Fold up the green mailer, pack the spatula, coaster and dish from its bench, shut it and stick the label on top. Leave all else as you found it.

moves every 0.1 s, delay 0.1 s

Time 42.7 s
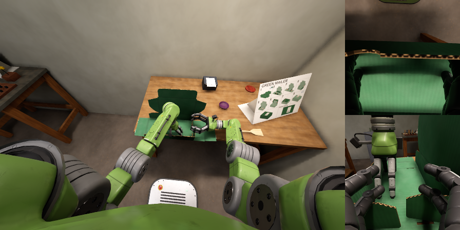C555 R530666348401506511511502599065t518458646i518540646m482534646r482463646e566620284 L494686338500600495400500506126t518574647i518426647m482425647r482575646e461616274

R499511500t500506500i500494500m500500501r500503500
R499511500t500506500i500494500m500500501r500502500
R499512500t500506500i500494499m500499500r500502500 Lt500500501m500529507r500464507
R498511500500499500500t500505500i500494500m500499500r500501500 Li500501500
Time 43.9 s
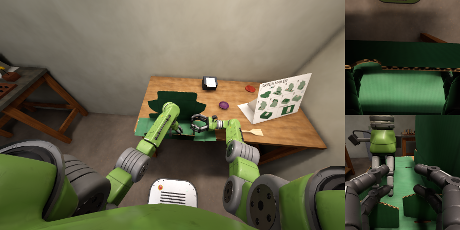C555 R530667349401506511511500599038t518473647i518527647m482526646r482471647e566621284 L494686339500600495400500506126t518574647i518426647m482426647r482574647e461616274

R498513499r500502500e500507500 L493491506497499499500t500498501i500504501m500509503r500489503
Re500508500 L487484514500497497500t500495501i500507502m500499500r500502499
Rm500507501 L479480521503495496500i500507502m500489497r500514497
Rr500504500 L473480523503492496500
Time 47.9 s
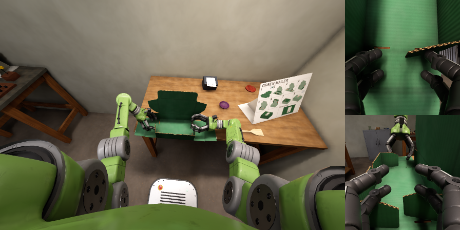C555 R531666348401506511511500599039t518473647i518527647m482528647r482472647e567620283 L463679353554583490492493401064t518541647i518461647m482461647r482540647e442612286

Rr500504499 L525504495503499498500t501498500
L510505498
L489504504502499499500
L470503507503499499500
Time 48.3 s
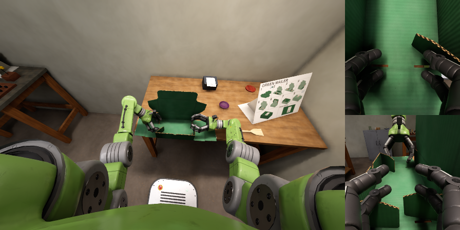C555 R530666349401506511511500599039t518473647i518527647m482528647r482473646e566620284 L470679351555583493493497400062t518538647i518460647m482460647r482540647e445614281

Rr500503500 L458502507503500499500r500499500
Rr500503500 L454501504503500499500
L454501507502500500500t500501500
Rr500503500 L457502514502500500500
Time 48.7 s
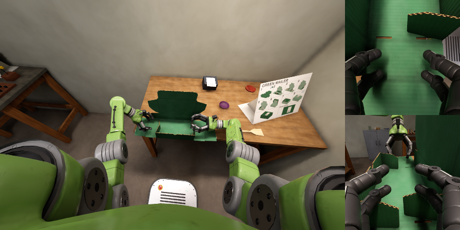C555 R530666348401506511511500599039t518473647i518527647m482528647r482473647e567620283 L453679353557582498493502400062t518538647i518460647m482460647r482540647e440614282

L465501524502500500500i500501500m500501500
Rm500511500 L476502531502500501500
L489502535502500501500
Rr500503499 L502502535503500501500
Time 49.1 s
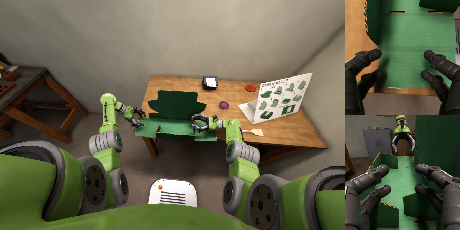C555 R531666348401506511511500599039t518473647i518527647m482528647r482472647e567620283 L440680362558582500493505400063t518539647i518461647m482461647r482539647e432612291

L514502527503500500500t500499500r500499500
Rm500512501 L524503513503500500500
Rr500503500 L528503501
L528503492
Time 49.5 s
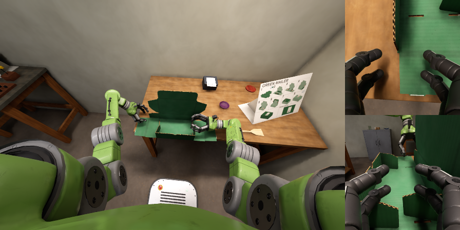C555 R531666348401506511511500599039t518473647i518527647m482527646r482472646e567620283 L446680370558581503493509401062t518539647i518461647m482461647r482539647e432611298

L521502484i500501500
L511501476498499500500e509509473
L505500472497500500500e507508474
Rm500513502e500506502 L507500471496500500500
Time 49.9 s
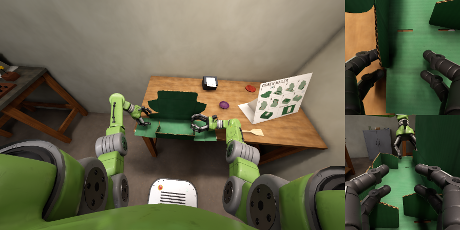C555 R530666348401506511511500599039t518473647i518527647m482527646r482472647e567620283 L452680362557582503494508401062t518538647i518461647m482461647r482539647e437614290

L512501474496501499500t500502500i500499500m500498500r500502500
L516502479496501497500
L517502486496501496500t500505500i500497499m500496500r500504500
Rr500503500 L517502491497500496500
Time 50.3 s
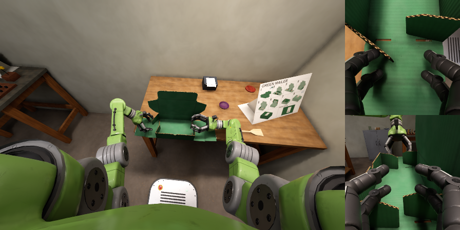C555 R530667348401506511511500599039t518473647i518527647m482528647r482472647e566621283 L457680351559581499493504400067t518540647i518457647m482460647r482540647e440616280

L516502497497500496500t500505500i500496500m500495500r500505500
L515502503i500497500m500496500r500504500
L514502507498501497500t500505500i500495500m500495500r500505500
Rm500511501 L514502507i500494500m500496500r500504500
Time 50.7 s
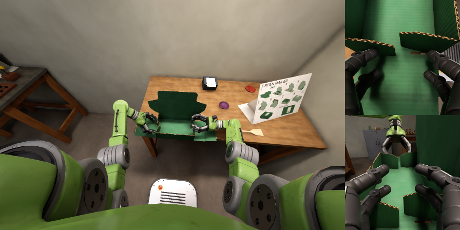C555 R531667349401506511511500599039t518473647i518527647m482528647r482472647e567621283 L463680350562578497494501400075t518545647i518454646m482455647r482545647e442616279

Rm500511500 L513502505499500498500t500504500i500493500m500495500r500505500
L512501504t500505500i500492500m500495500r500505500
Rm500510500 L512501502t500505500i500492500m500496500r500505500
L512501502t500507500i500490500m500496500r500505500
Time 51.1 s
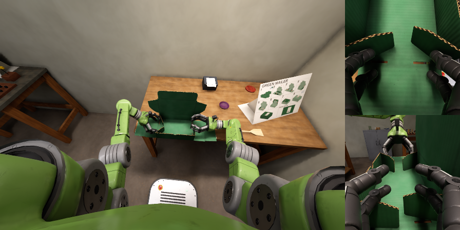C555 R531667348401506511511500599039t518473647i518527647m482528647r482472647e567621283 L468680351564576496493500400083t518550647i518450646m482450647r482550647e443616280

L512501502m500496500
L511501502t501508500i500492499m500495500r500504500
L509502501t501507499i500493499r500503500
Li500495499
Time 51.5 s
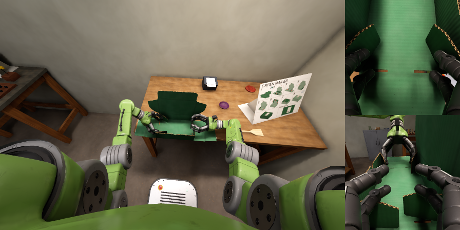C555 R530667348401506511511500599039t518473647i518527647m482528647r482472647e567621283 L472680350564576496493500400100t518557647i518441646m482445647r482555647e444617279

hold
Li500499500
Lt500501500i500499500
Li500501500
hold
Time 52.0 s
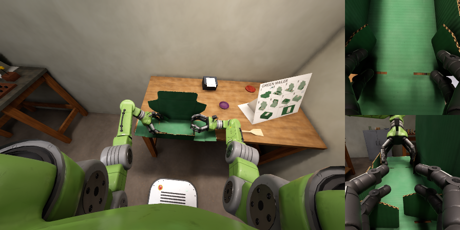C555 R530667348401506511511500599039t518473647i518527647m482528647r482472647e567621283 L473680350564576496493501400104t519560646i518439646m482443647r482556647e444617279

L501503504t500496501i500504501m500504500r500496500
Rr500503499 L501504505t500494501i500506501m500505500r500494500
L501503505
Lr500498500
